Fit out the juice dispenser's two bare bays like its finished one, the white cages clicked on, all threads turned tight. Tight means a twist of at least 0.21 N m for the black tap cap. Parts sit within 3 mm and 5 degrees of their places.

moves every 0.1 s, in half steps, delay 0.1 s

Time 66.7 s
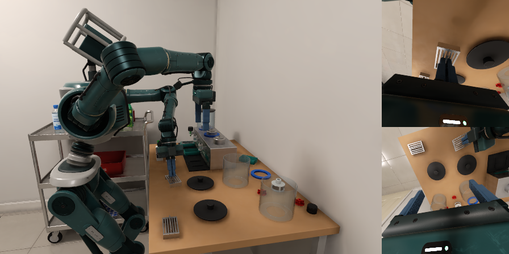C515 R509547442500600501484499599110e459496386 L482606472515594469590500544003e469529559

L509472606502454502500e476460584
L509474606500454500500
L509480606500452500500
L509486608502452502500
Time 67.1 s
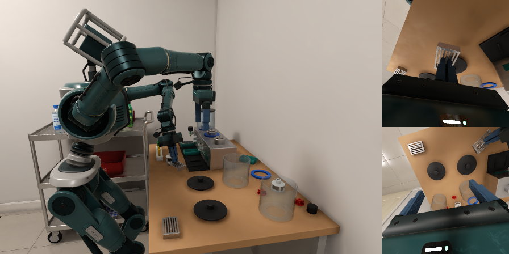C515 R509547442500600501484499599110e459496386 L484601496526594476568500573003e462523578

L509490608502454502500
L509494608500454500500e451490574
L509498610500452500500e448492567
L507504610502452500500e445500565
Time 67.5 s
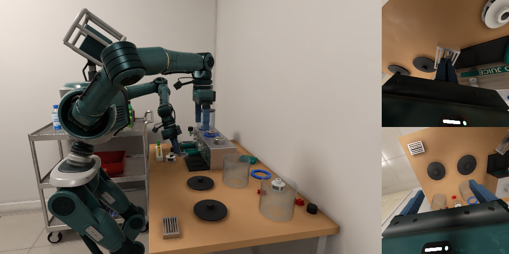C515 R509547442500600501484499599110e459496386 L486599523533594488533501594003e451521595

L507510610502454502500e445508559
L507514608502454502500e444512555
L507518608502454500500e444514549
L509520606500454500500e443516545
